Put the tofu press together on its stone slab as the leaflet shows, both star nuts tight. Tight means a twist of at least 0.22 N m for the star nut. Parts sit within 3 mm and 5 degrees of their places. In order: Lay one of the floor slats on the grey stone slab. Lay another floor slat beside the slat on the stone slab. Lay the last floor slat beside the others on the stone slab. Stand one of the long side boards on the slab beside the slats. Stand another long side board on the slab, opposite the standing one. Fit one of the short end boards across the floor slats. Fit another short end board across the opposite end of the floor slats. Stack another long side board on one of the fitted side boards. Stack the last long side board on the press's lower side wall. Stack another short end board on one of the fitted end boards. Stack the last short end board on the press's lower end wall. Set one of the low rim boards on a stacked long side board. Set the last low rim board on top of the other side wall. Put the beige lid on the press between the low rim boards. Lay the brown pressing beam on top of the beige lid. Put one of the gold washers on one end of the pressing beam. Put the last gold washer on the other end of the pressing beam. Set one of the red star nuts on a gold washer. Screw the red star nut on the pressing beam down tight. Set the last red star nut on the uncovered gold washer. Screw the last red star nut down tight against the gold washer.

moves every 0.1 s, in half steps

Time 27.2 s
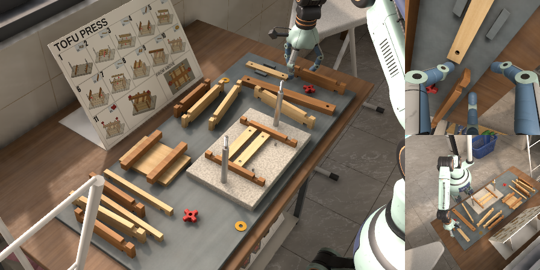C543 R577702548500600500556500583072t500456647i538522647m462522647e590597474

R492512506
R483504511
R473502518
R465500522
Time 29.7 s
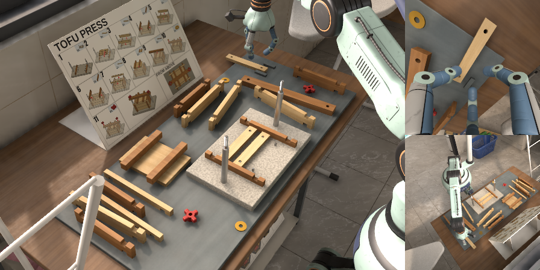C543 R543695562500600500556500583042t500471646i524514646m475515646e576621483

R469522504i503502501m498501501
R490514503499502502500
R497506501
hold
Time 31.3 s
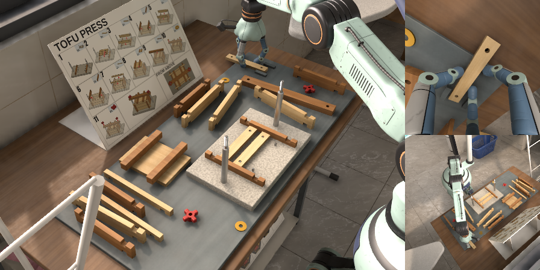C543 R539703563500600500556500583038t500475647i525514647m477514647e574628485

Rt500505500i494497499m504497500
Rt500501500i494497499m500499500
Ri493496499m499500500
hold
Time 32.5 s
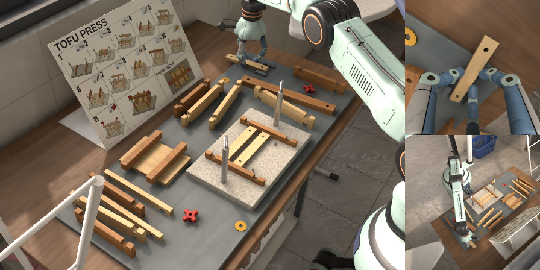C543 R539702563500600499555501583029t500476647i516511647m480513646e574627485

R493448485500490500500i498496498m501497499
R479434463500480500500
R461436436500470500500
R447460410501464498500i499496499m500497500
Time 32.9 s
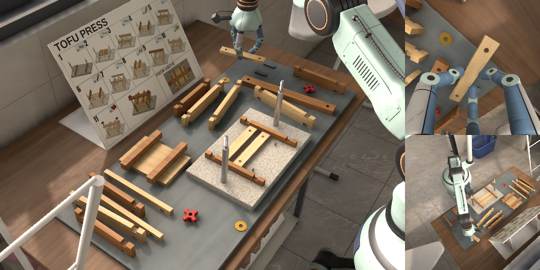C543 R533689552500600500540500592029t500475647i516511646m480512646e572615478

R442480393500460500500
R442490385498454499500
R452496382498452499500
R459500380498452499500
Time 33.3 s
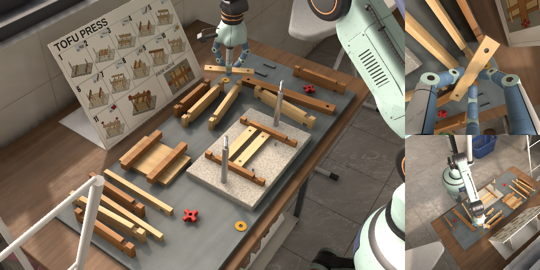C543 R521688527500600500506500600029t500475647i516511646m480512646e568597463

R469498375498450499500
R482498373498448499500
R498498370500448500500
R512498373497450501500
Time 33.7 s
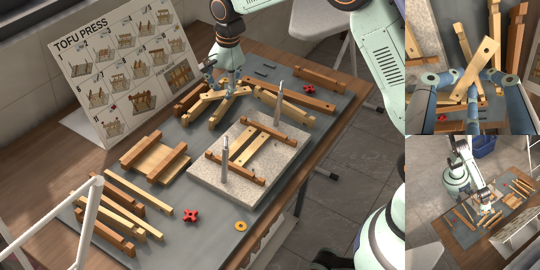C543 R518688499500600501468499595029t500475647i516511646m480512646e570583447

R526498376497452501500
R538498378498452499500
R548498379498454499500
R555498384498456499500
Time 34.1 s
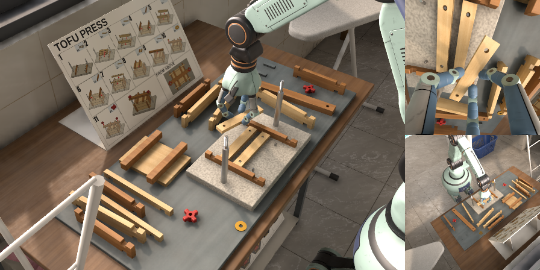C543 R527688472499600500437499577029t500475647i516511646m480512646e579572432

R558502393498462499500
R557508401498466499500
R545516425499474497500
R525526458499486497500
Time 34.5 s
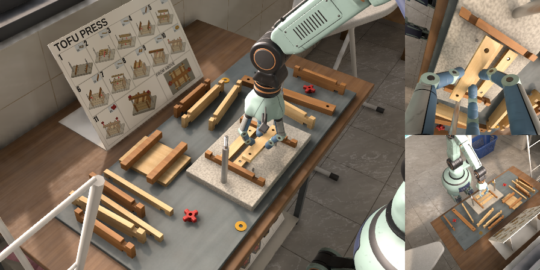C543 R538690454500600501421499561029t500475647i516511646m480512646e589565421

R510524484496494499500
hold
R500502500
hold
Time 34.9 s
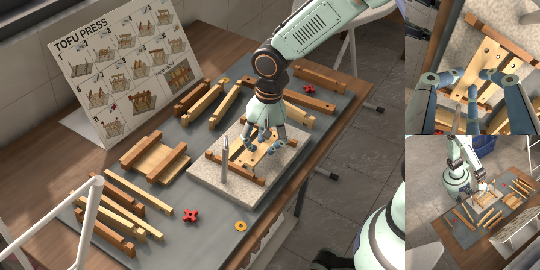C543 R539693452500600499420501560029t500475647i516511646m480512646e588566422

R500500500
R503500499503502499500
R507502498503502497500
R507508498503502497500
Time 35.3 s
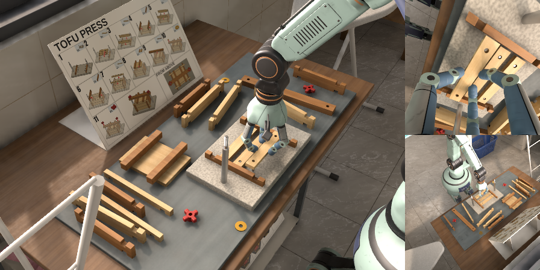C543 R540693452502600501420501560029t500475647i516511646m480512646e588566422

R504518499
R500520500
hold
hold
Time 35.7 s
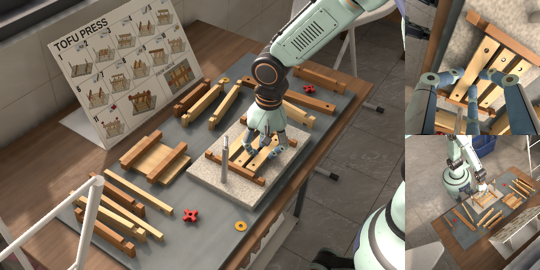C543 R540696452502600501420501561029t500475647i516511646m480512646e586567423

hold
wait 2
R502502501
R502504501
R500508500
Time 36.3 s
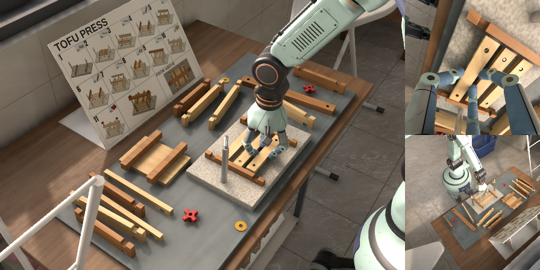C543 R540696452502600501421501561029t500475647i516511646m480512646e586567423

R500510500
hold
hold
hold
Rt500503499i500498500m500498500
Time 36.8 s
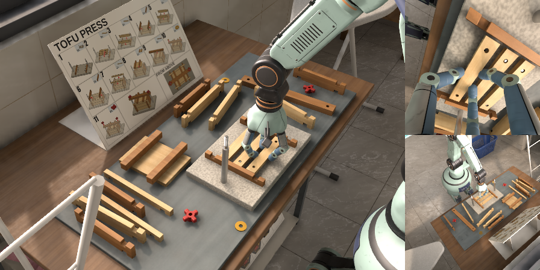C543 R540698452502600501421501561029t500475647i516511646m480512646e585567424

Rt500501500i499500500m501500500
Rt500498500i502501500m498501500
Rt500496500i504502500m496502500
Rt500494499i509504500m493503500
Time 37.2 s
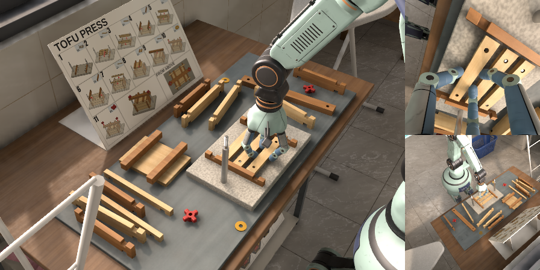C543 R540698452502600501421501561033t500473647i517513646m479513646e585567424

Rt500496499i508503500
Rt500499499i507502500
R497500501t500501500i505502501
R497496501i504502501m498501501
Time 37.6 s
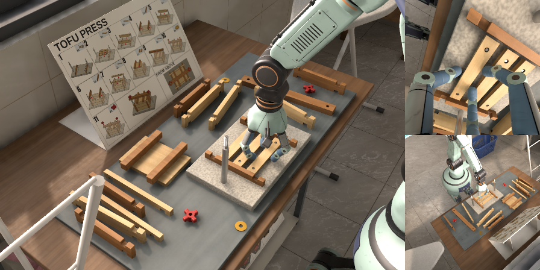C543 R540698452502600501421501561043t500470646i525513646m474514646e585567424

R499488502i504503501
R500480500m499501501
R500476500i500501500m501500500
R500482500501502498500i498499500
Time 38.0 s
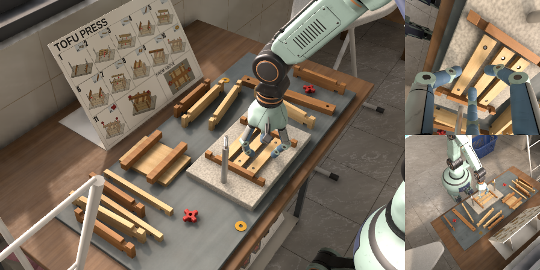C543 R540694452502600501421501561046t500470647i528516647m473515647e587566422

R500490500
R500498500500500500500
hold
hold
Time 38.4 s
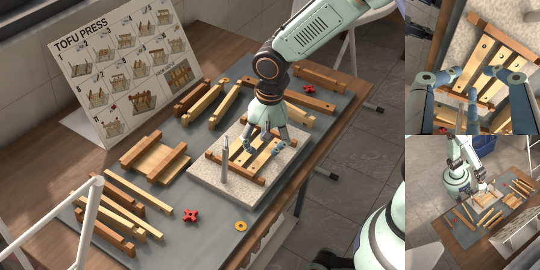C543 R540693452502600502421501561044t500470647i526515647m474515647e588565421

R493496521500498500500t500505500i495497500m505497500
R482492545498496499500
R469494576497494497500t500505500m505497500
R460498598497490497500t500503499i496498498m504498498
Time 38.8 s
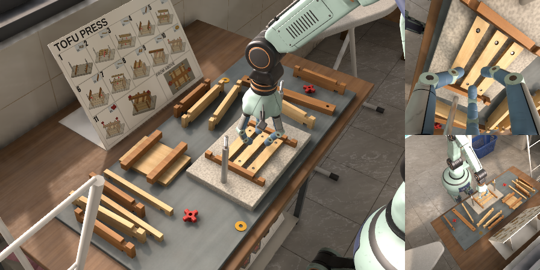C543 R536691462503600500419502559034t500475647i521512647m478513647e584568426

R455498611497488497500t500509497i488493495m512493495
R454496615497488497500t500501500i499500500m501500500
R453496617498488495500
R454498615498488495500
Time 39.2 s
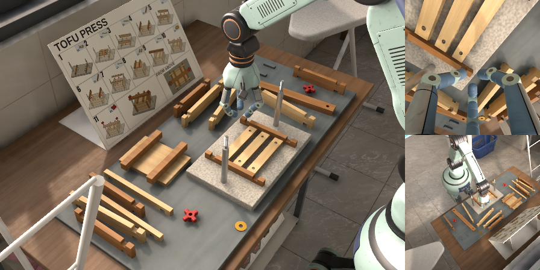C543 R526690486506600497414507551026t500479646i517510646m482510646e573577440

R458502604499488497500
R466506586498492499500
R479512556500494500500
R488518528
